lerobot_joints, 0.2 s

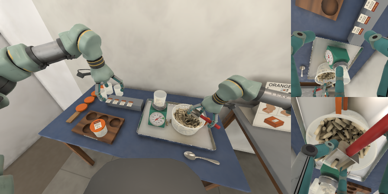R joints 98 66 -98 117 -124 89 66, 482 -325 929, 27 6 -96, -75 63 -17, 88, tips 0 -11 147, 67 40 145, -53 42 145. L joints 108 40 -87 102 -118 114 62, 512 179 1070, 16 -7 -98, 80 60 9, 96, tips 0 56 146, 48 -28 146, -49 -28 146. Torso joints 325. Base. Head 0 40. Camera 109 -2 1369, 76 0 -65, 0 -100 0
{"right_j1.pos": 97.9, "right_j2.pos": 65.6, "right_j3.pos": -98.4, "right_j4.pos": 117.4, "right_j5.pos": -124.4, "right_j6.pos": 88.9, "right_j7.pos": 66.0, "right_grip.pos": 62, "right_thumb_x.pos": 0.0, "right_thumb_y.pos": -10.6, "right_thumb_z.pos": 147.1, "right_index_x.pos": 67.0, "right_index_y.pos": 40.4, "right_index_z.pos": 144.6, "right_middle_x.pos": -53.4, "right_middle_y.pos": 41.8, "right_middle_z.pos": 145.2, "left_j1.pos": 107.8, "left_j2.pos": 39.8, "left_j3.pos": -87.2, "left_j4.pos": 101.6, "left_j5.pos": -117.7, "left_j6.pos": 114.0, "left_j7.pos": 62.0, "left_grip.pos": 68, "left_thumb_x.pos": 0.0, "left_thumb_y.pos": 56.4, "left_thumb_z.pos": 146.4, "left_index_x.pos": 48.2, "left_index_y.pos": -27.8, "left_index_z.pos": 146.2, "left_middle_x.pos": -48.9, "left_middle_y.pos": -28.1, "left_middle_z.pos": 146.3, "t1.pos": 324.7, "forward.pos": 0.0, "left.pos": 0.0, "turn_left.pos": 0.0, "pan.pos": 0.0, "tilt.pos": 40.1}

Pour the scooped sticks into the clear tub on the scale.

{"right_j1.pos": 97.4, "right_j2.pos": 67.2, "right_j3.pos": -95.1, "right_j4.pos": 107.6, "right_j5.pos": -108.5, "right_j6.pos": 80.9, "right_j7.pos": 32.8, "right_grip.pos": 52, "right_thumb_x.pos": 0.0, "right_thumb_y.pos": 11.7, "right_thumb_z.pos": 133.4, "right_index_x.pos": 65.9, "right_index_y.pos": 30.9, "right_index_z.pos": 146.2, "right_middle_x.pos": -48.4, "right_middle_y.pos": 20.5, "right_middle_z.pos": 146.8, "left_j1.pos": 107.8, "left_j2.pos": 39.7, "left_j3.pos": -87.2, "left_j4.pos": 101.4, "left_j5.pos": -117.7, "left_j6.pos": 114.0, "left_j7.pos": 61.9, "left_grip.pos": 68, "left_thumb_x.pos": 0.0, "left_thumb_y.pos": 56.6, "left_thumb_z.pos": 146.3, "left_index_x.pos": 48.4, "left_index_y.pos": -28.0, "left_index_z.pos": 146.2, "left_middle_x.pos": -49.0, "left_middle_y.pos": -27.7, "left_middle_z.pos": 146.2, "t1.pos": 324.8, "forward.pos": 0.0, "left.pos": -0.1, "turn_left.pos": 0.0, "pan.pos": 0.1, "tilt.pos": 40.1}
